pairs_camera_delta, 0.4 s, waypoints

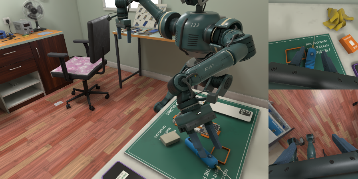R -62 -319 1172, 5 87 49, -54 -39 75, 110. L 220 173 539, 38 90 -20, -88 28 -39, 50. Base. Camera 492, -5 -87 -49

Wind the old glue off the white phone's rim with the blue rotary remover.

R: position x=+0 y=+0 z=+0 | L: position x=+2 y=+26 z=+14 | base forward=+0 left=+0 turn_left=+0.0
